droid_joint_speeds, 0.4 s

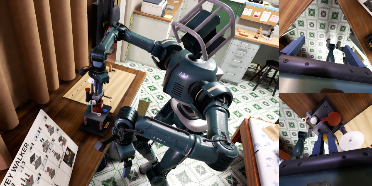R joints 107 33 -100 95 104 -88 38, 476 -128 261, 0 0 -100, 39 -92 0, 14. L joints 105 54 -94 89 99 -99 36, 496 310 291, 0 0 -100, 0 -100 0, 110. Torso joints 374. Base. Camera 672 685 930, -37 -69 -62, -92 37 15

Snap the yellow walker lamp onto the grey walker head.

[0.00, 0.00, 0.00, 0.00, 0.00, 0.00, 0.00, 1.00, 0.00, 0.00, 0.00, 0.00, 0.00, 0.00, 0.00, 0.00, 0.001, 0.000, 0.000, 0.000]
